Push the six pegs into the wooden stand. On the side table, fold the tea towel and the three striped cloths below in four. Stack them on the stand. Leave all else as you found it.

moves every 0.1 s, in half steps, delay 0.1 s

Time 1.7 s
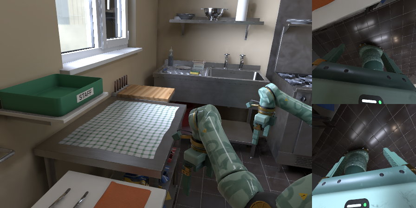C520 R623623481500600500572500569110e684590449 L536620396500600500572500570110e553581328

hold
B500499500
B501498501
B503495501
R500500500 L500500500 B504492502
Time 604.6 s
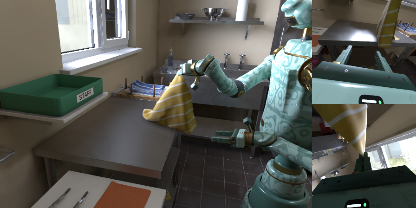C520 R531559529455534583411487457002e602577526 L569619478412517544546509589069e657606394

R480500506 B490500500
R479498505 B488500500
R476498505e485476513 B487500500
R475498506 B486500500
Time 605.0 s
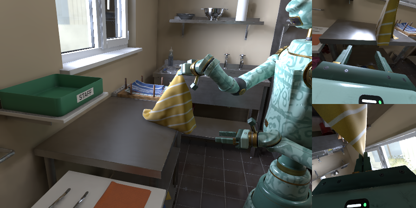C520 R531559529455534583411487457002e604574526 L574619477412517544546509589069e661606393

R470500508 B485500500
R470500508 B484499500
R472498506 B484499500
R470498508 B484500500
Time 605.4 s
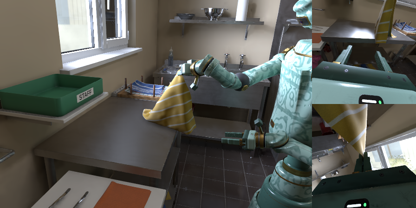C520 R531559530455534583411487457002e607568527 L579619476412517544546509589069e667605392

R469500506 B484500500
R470500505 B484500501
R473498505 B485500501
R475498506 B487500500
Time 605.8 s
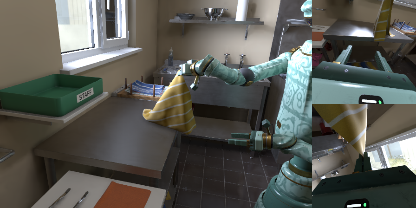C520 R531559529455534583411487457002e611561525 L587619474412517543545509589069e674605390

R475498506 B488499500
R476500505 B488499500
R483498503 B490500500
R487498502 B492500500
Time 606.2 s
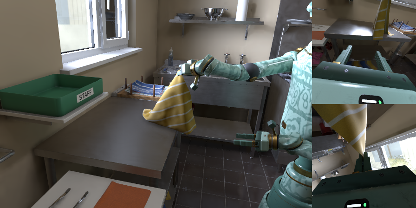C520 R531559530455534583411486457002e615554523 L592619473412517544545509589069e680605389

R487500502e496476499 B494500500
R492500503e496478502 B496500500
Re497488503
R500500500
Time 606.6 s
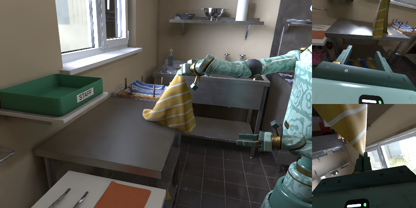C520 R531559530455534583411486457002e617549521 L594619472412517544545509589069e682605388

hold
hold
hold
hold
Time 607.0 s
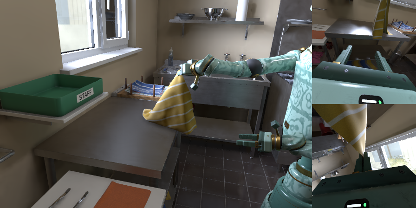C520 R531559530455534582411486457002e617549522 L594619472412517544545509589069e682605388

hold
Le481500488
Le446496467
Le420492459
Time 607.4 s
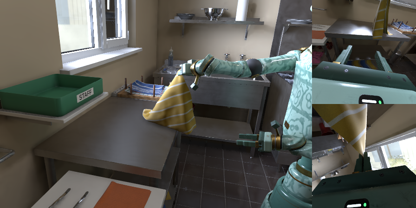C520 R531559530455534582411486457002e617549522 L594619473412517544545509589069e681605387

Le411488462
Le410486469
L500500500e412482477
Le413480484
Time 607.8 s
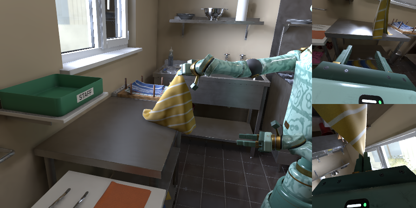C520 R531559530455534582411486457002e617549522 L594619473412517544545508589069e663603379

L500502500499500499500e416480489
Le419480495
Le422478500
L500498500e425476506
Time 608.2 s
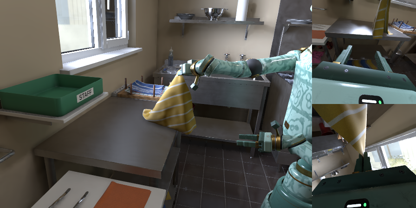C520 R531559530455534582411486457002e617549522 L594619473412517544545508589069e645599377

Le428474512
Le430474516
L500500500e431474520
Le434474526
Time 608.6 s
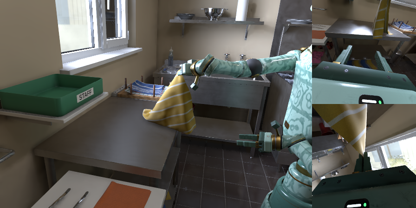C520 R531559530455534582411486457002e617549522 L594619472412517544546508589069e629593379

Le437472531
L497498506499498501500e447480535
L491500521499492499500e471504542
L481502540500488497500e491528553
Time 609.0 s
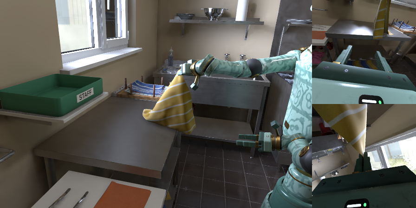C520 R531559530455534582411486457002e617549521 L594619473411517543545509589069e616587385

L473504557500482497500e502542568
L469506567500478497500e508548585
L468504571498478496500
L468504574498478496500
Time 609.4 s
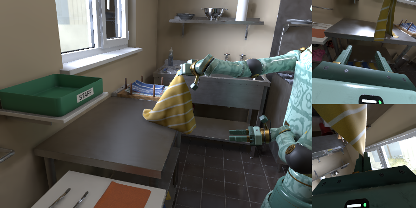C520 R531559530455534582411486457002e617549521 L587621486406519530532508595069e615595400

L466504573500476497500
L468506571500476497500
L469504573500478497500e515512606
L469504573500478497500e514502607
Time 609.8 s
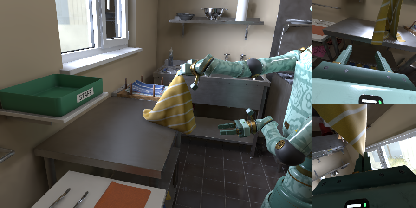C520 R531559530455534582411486457002e617549521 L580622502403521512514508599069e619603421

L466504573500478497500e517494610
L469506570500478494500e519484607
L472504564501480496500
L476502554500484497500
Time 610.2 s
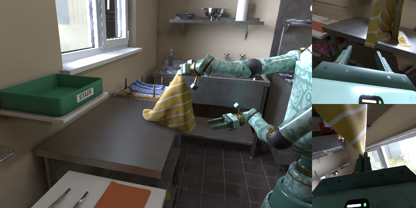C520 R531559530455534582411486457002e617549521 L573623517403523495497508600069e623601445

L484502540500488497500
L489502529500492497500e504476548
L495500514e495484523
hold
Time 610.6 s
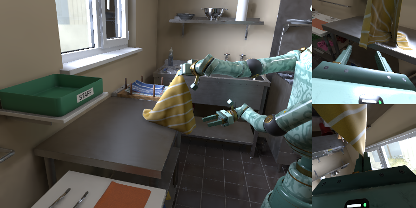C520 R531559530455534582411486457002e617549521 L569624525404524487488509599069e626596461

hold
L486502497
L470504496500500500497
L456506494
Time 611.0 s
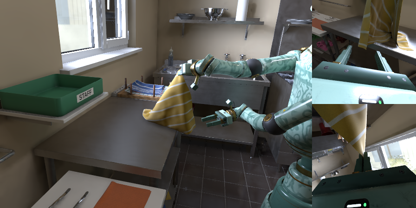C520 R531559530455534582411486457002e617549522 L567624525404524487489509599069e625595462

L447508491500500500483
L442508491
L445508494500500500491
L457508495
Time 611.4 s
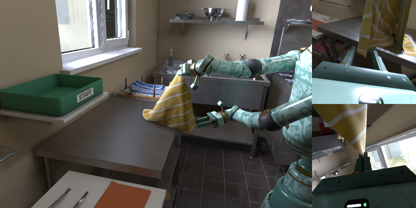C520 R531559530455534582411486457002e617549522 L557626524404524487488509599049e621591463

L474506498
L487502499
hold
hold
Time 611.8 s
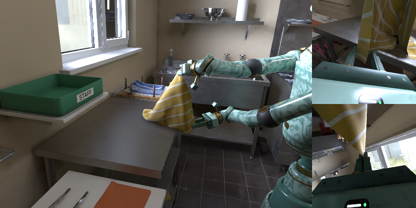C520 R531559530455534582411486457002e617549522 L550627523404524486488509599040e620588465

hold
L501500499501500499460
hold
hold
hold
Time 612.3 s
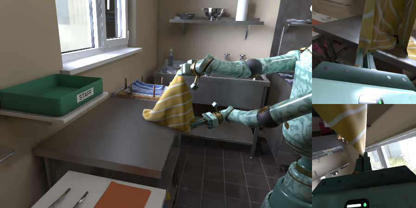C520 R531559530455534582411486457002e617549522 L550627523404525487489509599002e619588464

hold
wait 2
R506500506499500504500 L501498493494504500500
R510500513497500509500 L501496482490510499500
R515502519495500511500 L499494472486514497500e468512441
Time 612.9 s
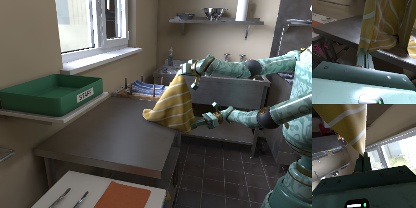C520 R532559530454534582411484457002e617550523 L550627522404525488491511599002e619589463

R519502521495500514500 L499492466480516498500e463506434
R523502522496502516500 L501490465477516495500
R525504523495502517500 L501492465477518495500
R526506522495502517500 L501490465479518496500
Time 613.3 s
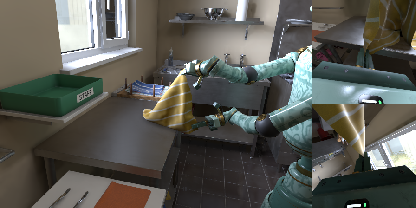C520 R536560535450532580414473457002e618561532 L550626515404527496503525597002e611591449

R525506521495502517500 L502490463479518496500
R526508519492500517500 L503490465477516498500
R527510518488496516500 L504488467477516501500
R529510516485494516500 L502488469477516501500
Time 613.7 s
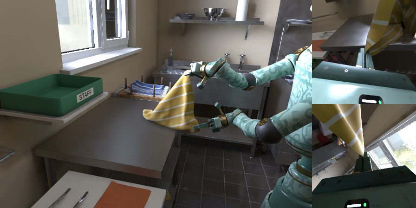C520 R541562539445530578419459459002e621570540 L550624507404529505517541590002e606590436

R529512516485494516500 L504488467476516502500
R530516515485494516500 L504486467476516502500e478476457
R531518513485494516500 L505486469477516501500e478472457
R533518512485494516500 L506486470477516501500e482474458
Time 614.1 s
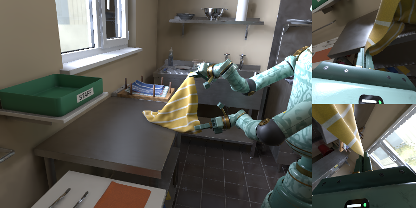C520 R547565542437532571427445460002e627580548 L551621500405529512527556578002e601586425

R534518511485494516500 L506486470477516503500e484474459
R536520509485494516500 L506484470477516503500
R536522509482494516500 L509484470476516502500
R536522506481494515500 L511484471476514502500
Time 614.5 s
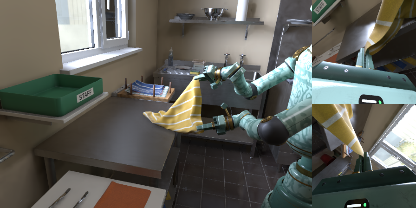C520 R554569544431531565435433463002e634588555 L552618494406530518534567566002e597580416

R537524505480492512500e539528534 L512482473476512502500
R540530505479492510500 L515480473476512502500
R541534503478492512500 L515476473476512505500
R544536500476492510500 L516476471475512503500e492468470
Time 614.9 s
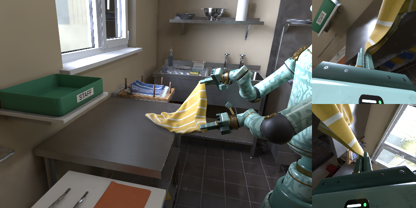C520 R563576545423534554445421472002e643595562 L555614487408532522539580547002e595574408

R545538499478490509500 L516476471475512503500e491466472
R547540500478490509500 L521478473475512503500e494470472
R547540498478490509500 L523480475475512503500
R548540493476490510500 L528482477475512503500
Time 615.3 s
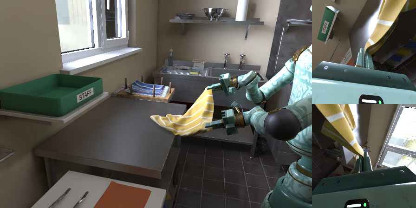C520 R573584545417536542454413483002e656600570 L559609481409534525540588527002e594568401

R549540492478492509500 L529486478476512502500
R551540490478494506500 L535490481479510502500
R552542489480496503500e559504528 L541494481479506502500
R556542487482496502500 L548496479480504500500
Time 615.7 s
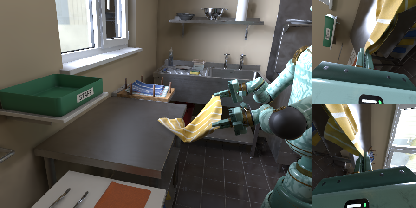C520 R584593543412537531460409495002e670603577 L567606477411537526540591508002e594565396

R556542487483498500500 L553498479483504500500e508514494
R551538488483498500500 L551498482484504502500e508516497
R544532489486498500500 L545498485486502500500e511522500
R534524491490500499500 L535500489489502500500e510522501
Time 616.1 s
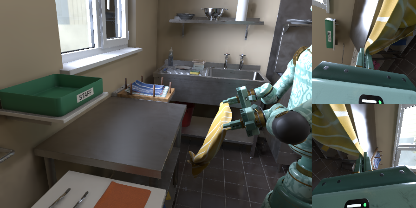C520 R595602540411540525461408506002e683603582 L577606472411540524540592495002e596567395

R524518492493500499500 L527500492492502500500
R513508495 L515500495
R504502498
hold
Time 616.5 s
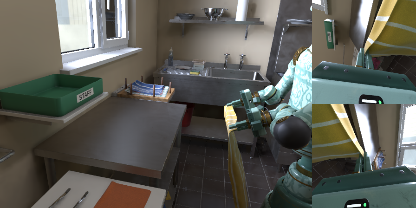C520 R600605539412541523460409510002e688603583 L582606471412541523540591490002e598571395

R500500500499500501500
hold
hold
hold
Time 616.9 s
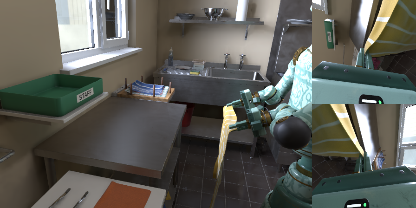C520 R600605539411541522461409510002e688603583 L582606471412541523540591490002e598571395

hold
hold
hold
hold
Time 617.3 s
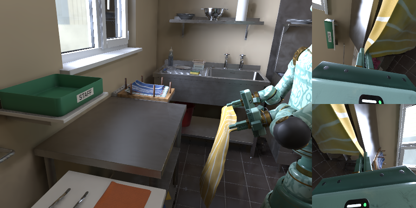C520 R600605539411541522461409510002e688603583 L582606471412541523540591490002e598571395

hold
hold
hold
hold
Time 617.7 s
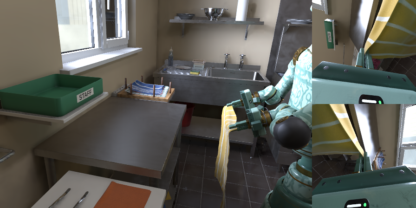C520 R600605539411541522461409510002e688603583 L582606471412541523540591490002e598571395

hold
hold
hold
hold
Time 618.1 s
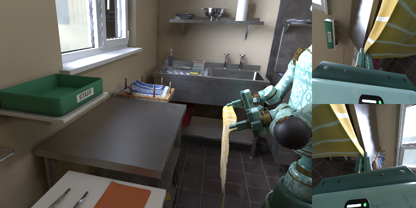C520 R600605539411541522461409510002e688603583 L582606471412541523540591490002e598571395

hold
hold
hold
hold
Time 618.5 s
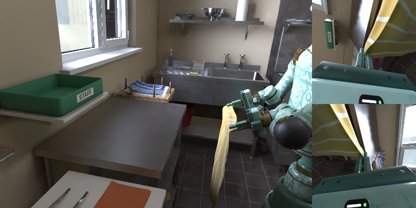C520 R600605539411541522461409510002e688603583 L582606471412541523540591490002e598571395

hold
hold
hold
hold
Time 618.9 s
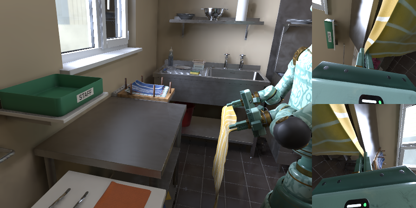C520 R600605539411541522461409510002e688603583 L582606471412541523540591490002e598571395

hold
hold
hold
hold
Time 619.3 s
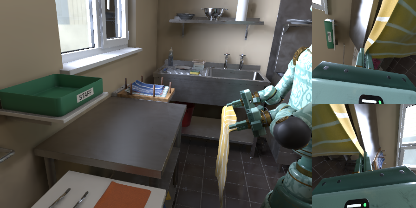C520 R600605539411541522461409510002e688603583 L582606471412541523540591490002e598571395

hold
hold
hold
hold
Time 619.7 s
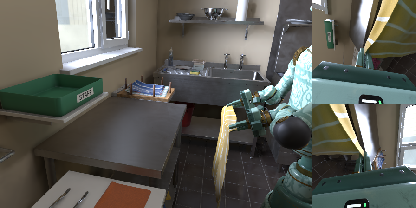C520 R600605539411541522461409510002e688603583 L582606471412541523540591490002e598571395

hold
hold
hold
hold
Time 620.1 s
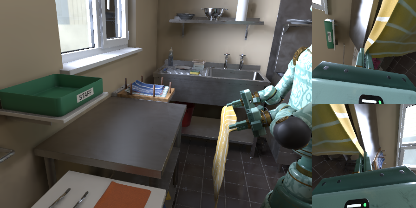C520 R600605539411541522461409510002e688603583 L582606471412541523540591490002e598571395

hold
hold
hold
hold
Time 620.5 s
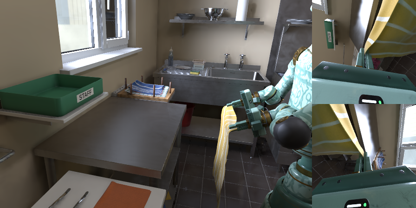C520 R600605539411541522461409510002e688603583 L582606471412541523540591490002e598571395

hold
hold
hold
hold
